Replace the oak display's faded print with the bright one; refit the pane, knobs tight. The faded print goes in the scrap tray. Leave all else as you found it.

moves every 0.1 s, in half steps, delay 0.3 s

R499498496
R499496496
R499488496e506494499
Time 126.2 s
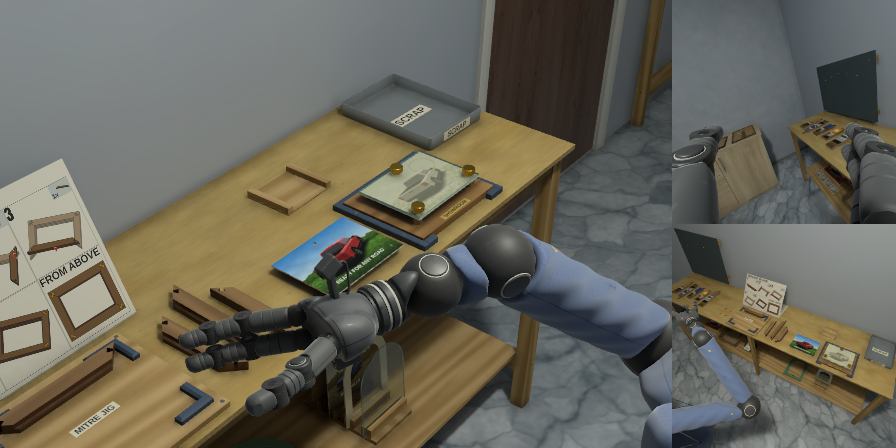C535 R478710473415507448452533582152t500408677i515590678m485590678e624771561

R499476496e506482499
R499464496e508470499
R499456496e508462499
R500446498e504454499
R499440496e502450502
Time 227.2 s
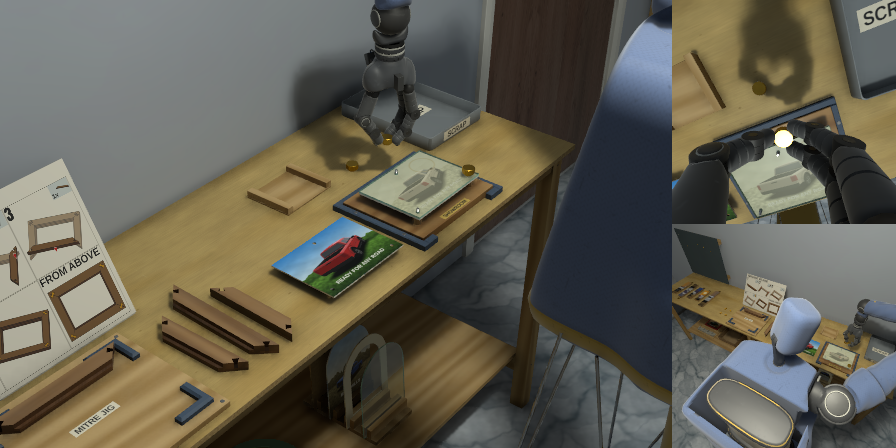C535 R530794751500600499593500536013t500478676i515513677m485514678e624660780

R485498539502604500500e504532509
R487506539502604500500e499534508
R486516537502600500500e497538509
R489548530502580500500e489552508
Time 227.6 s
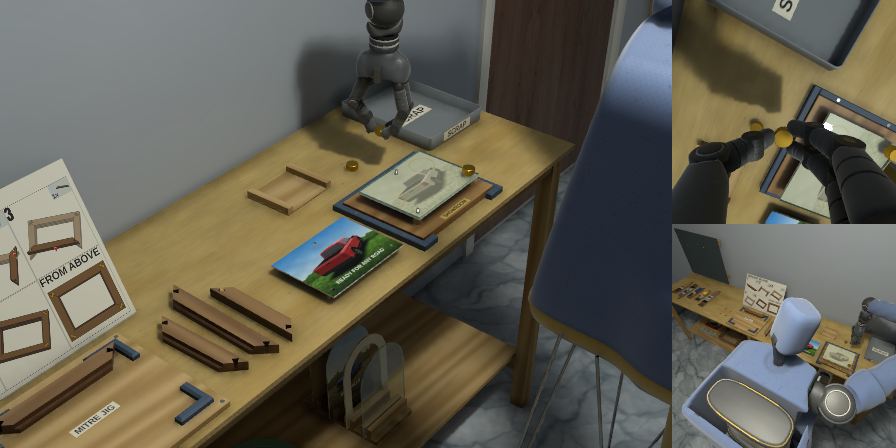C535 R527794760500600499593500463013t500478676i515513677m485514678e626666782

R490572522502558502500e485558507
R495576509500530502500
R500562500500510502500
R502540498
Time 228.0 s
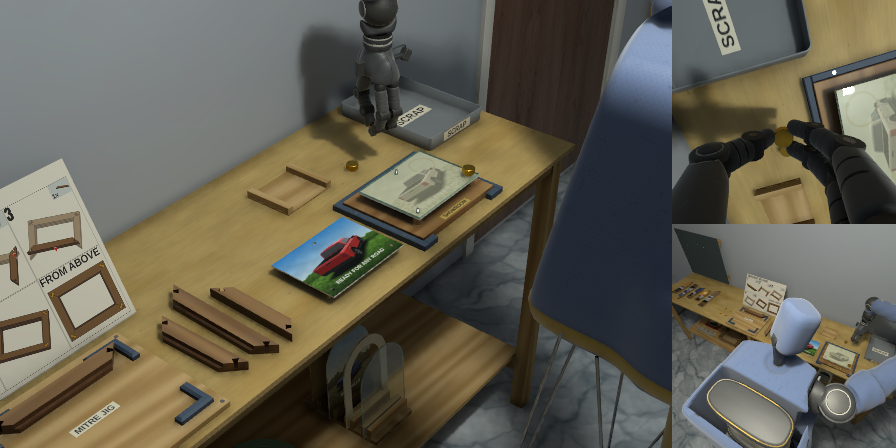C535 R524799769500600500548500412013t500478676i515513677m485514678e625674783

R499524496
hold
hold
R502496498
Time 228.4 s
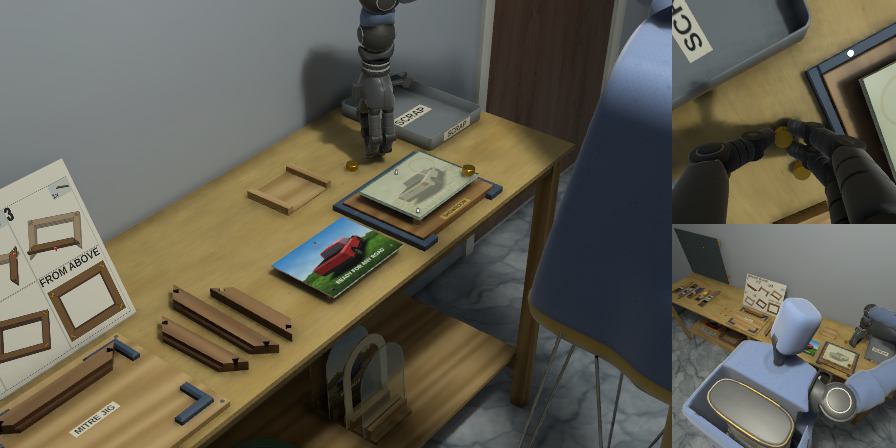C535 R524813770500600499535500406013t500478676i515513677m485514678e623683784

hold
Rt500509497i500493497m500491496
Rt500503499i500498499m500497499
R500496498500498500500t500499500i500501500m500501500
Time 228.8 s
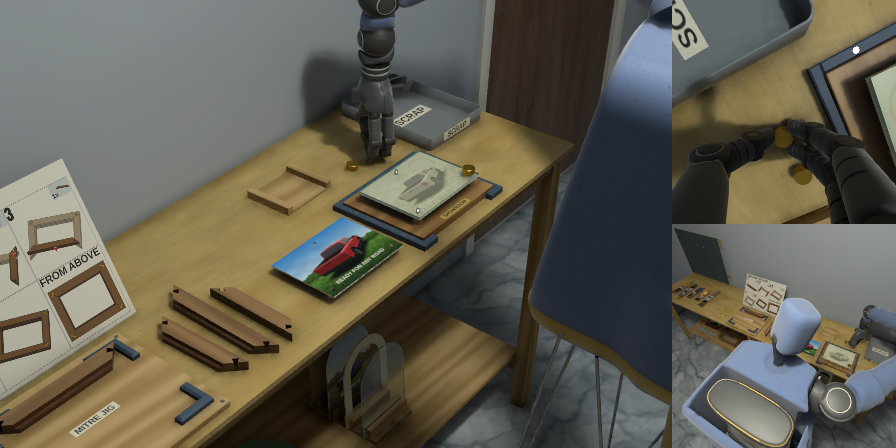C535 R524814770499600500535500406013t500478676i515513677m485514678e623684784

R500496498500496500500t500498500i500502500m500502500
R500492498t500497500i500503500m500503500
R499472496500500500500t500496500i500504500m500504500
R501446496500506500500t500488500i500517500m500516500
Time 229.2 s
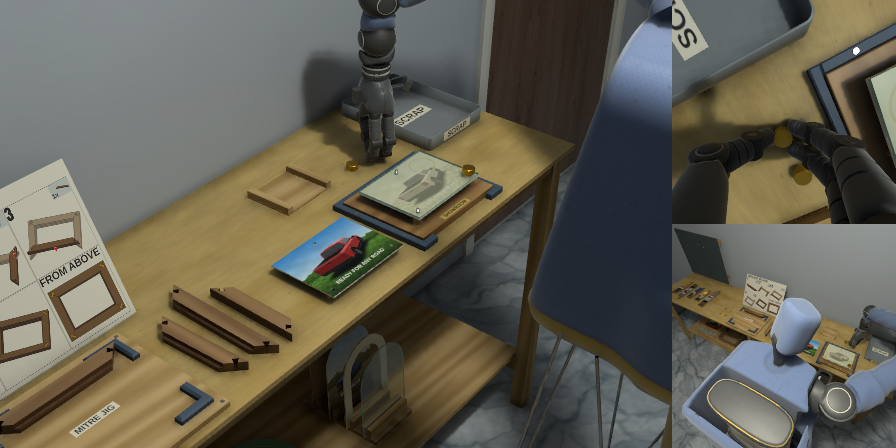C535 R524814770499600500536500407016t500476676i515514678m485515678e623684784

R502418498502518500500t500491500i500515500m500514500e512462498
R505404495502530502500t500496500e524456500
R523412480507548515500t500501500e565470511
R545432468513564528500e603490520
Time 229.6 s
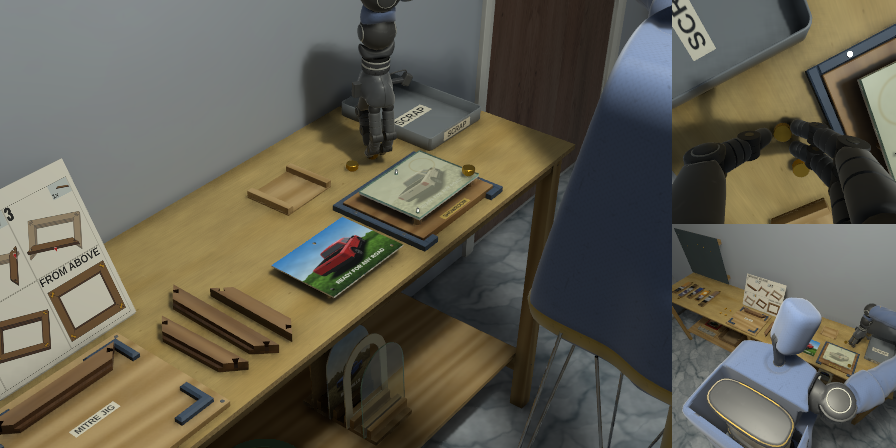C535 R524809770499600500536500407027t500471676i515520678m485521678e624681784

R560454461516570536500e611506521
R559470455515570540500e598514517
R559482453509570539500e577516511
R557488453502570536500
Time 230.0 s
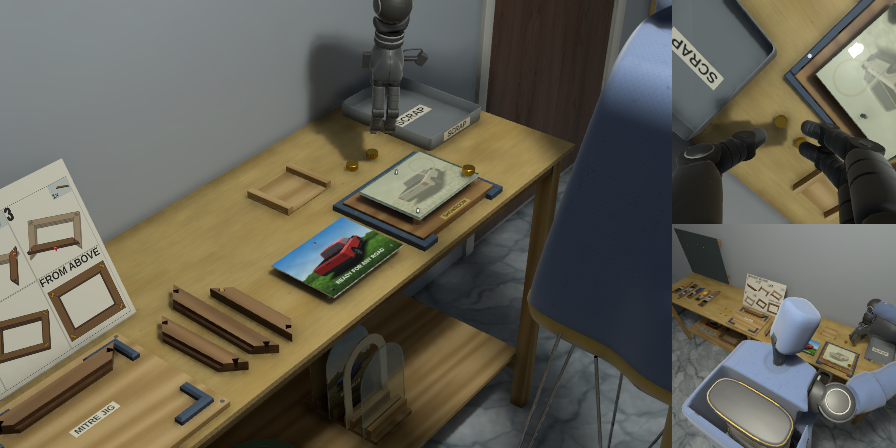C535 R528792767490599507503507400042t500466676i515531678m485531678e637674786

R557490455496568533500
R561492455489568528500
R563496454480572522500e525502502
R565502454472574515500e518498501
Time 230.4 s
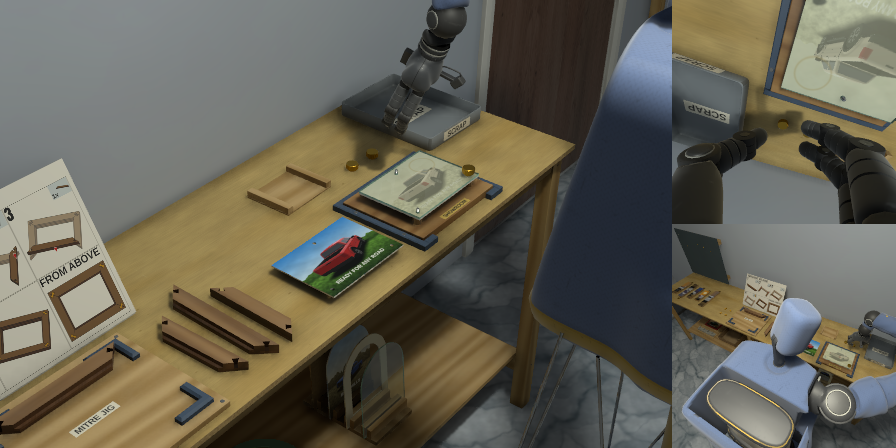C535 R540787758471592525451508413042t500467676i515531678m485531678e653676788

R563506452465578506500e512496500
R563512452459580497500e508500499
R563516454457582485500e502498500
R561518457455580477500e506504501
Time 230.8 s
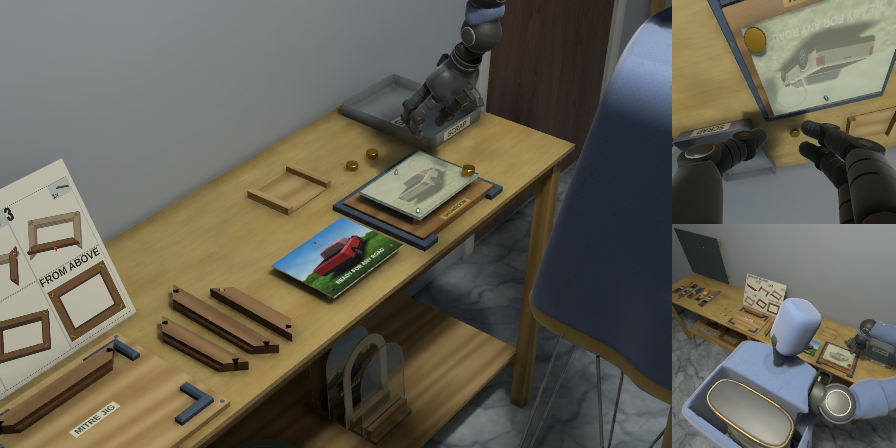C535 R553787749469590529415488449042t500467676i515531678m485531678e658677789

R548518463461566476500e506488499
R536518473472548481500e504486497
R520516484483528487500e504496501
R508516490491514494500e507508503
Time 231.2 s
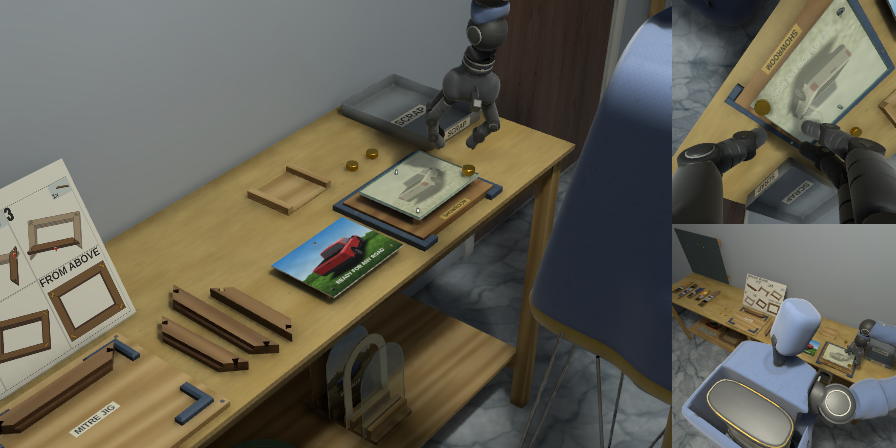C535 R567790740489598514401487508042t500467676i515531678m485531678e659676789

R503510495e507510503
R501506496
R500502498
hold
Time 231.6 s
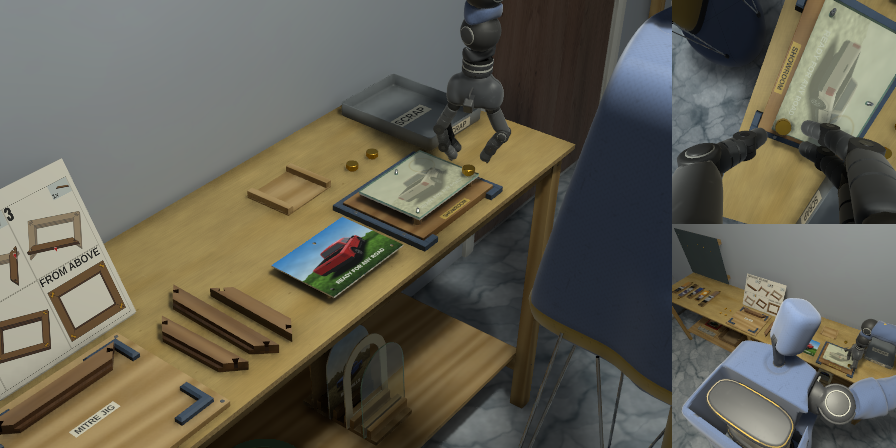C535 R572795736500600501406499533042t500467676i515531678m485531678e659674788

hold
R501498496
hold
hold
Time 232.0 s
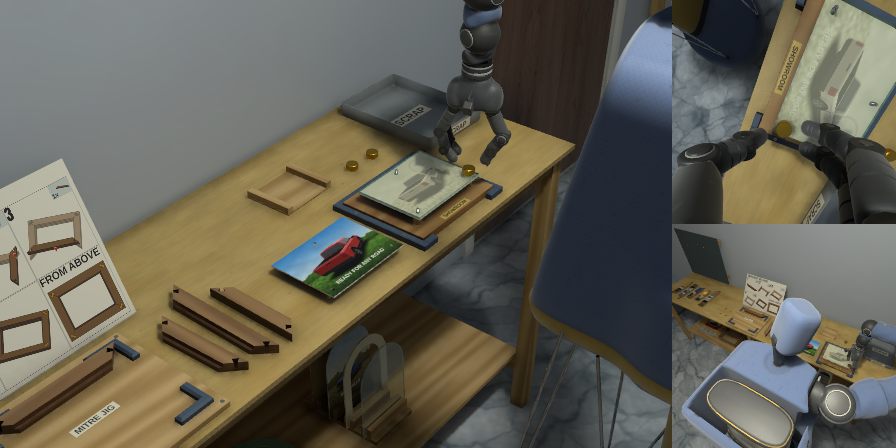C535 R572796736500600501406500533042t500467676i515531678m485531678e658675788

R500504498500508500500
R500510498500516500500
R500516498500520500500
R500520498500520500500
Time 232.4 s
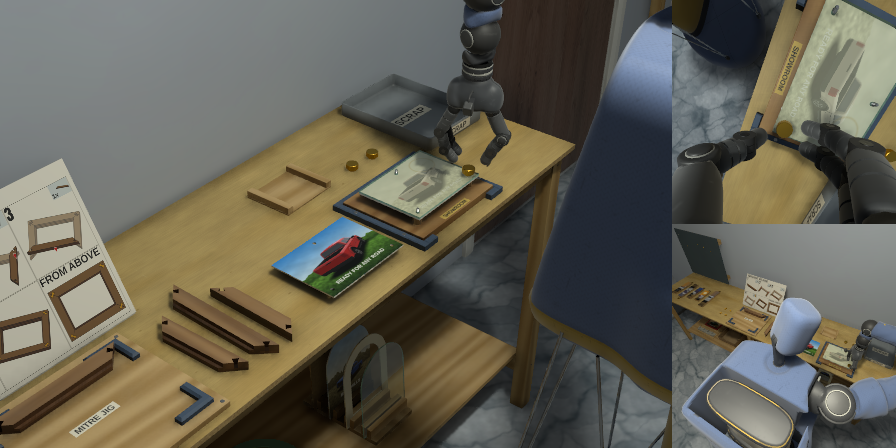C535 R572796736500600501406500534042t500467676i515531678m485531678e658675788

R500522498500516500500
R500522498500510500500
R502512498
R502502498
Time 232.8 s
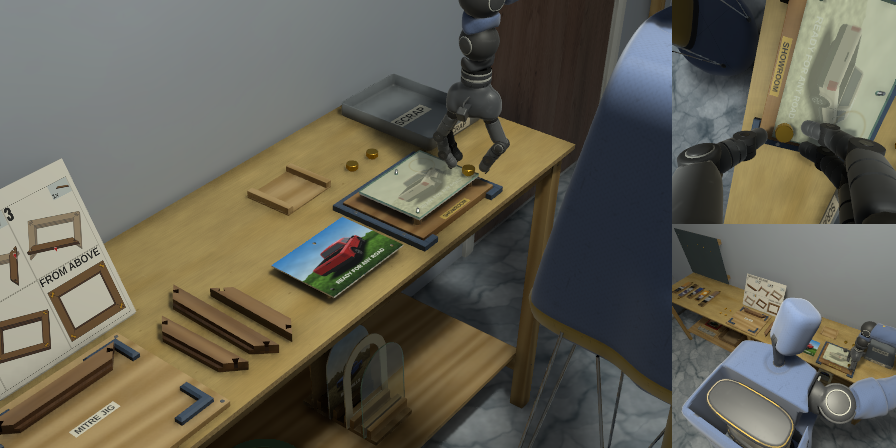C535 R572800736500600500411500545042t500467676i515531678m485531678e658678789

hold
hold
Rt500504500i500496500m500495500
R500498498500498500500
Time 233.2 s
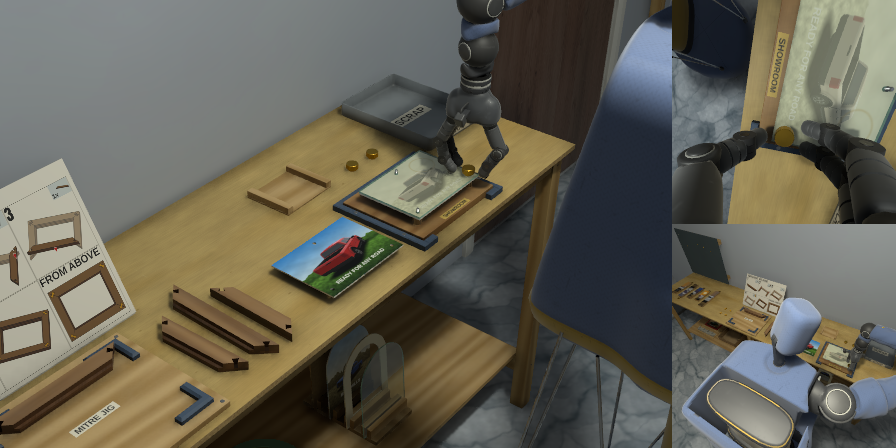C535 R572803736500600500413500549042t500467676i515531678m485531678e657680789

Ri500496500
R500496498500498500500t500504500i500496500m500495500
Ri500496500m500495500
R499498496500498500500t500504500i500496500
R501498496t500504500i500496500m500495500
